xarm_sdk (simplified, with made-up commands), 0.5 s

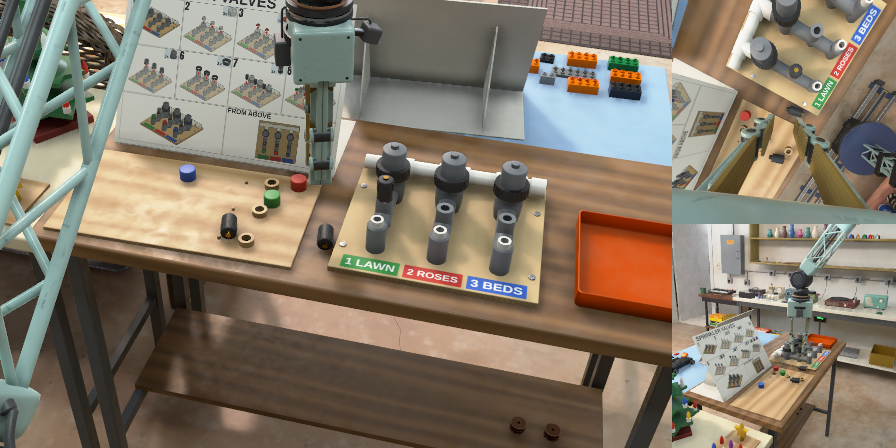R 741 -400 937, 0 -1 -100, -100 9 0, 39. Base. Camera -273 -190 1662, 75 -18 -63, -21 -98 3
arm.set_servo_cartesian([741.3, -399.9, 937.5, -180.0, -0.4, -95.0])
arm.set_gripper_position(190)
base.move(0.0, 0.0, 0.0)

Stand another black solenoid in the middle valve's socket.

arm.set_servo_cartesian([754.4, -325.9, 917.0, -180.2, 0.3, -44.0])
base.move(0.1, 0.1, 0.0)
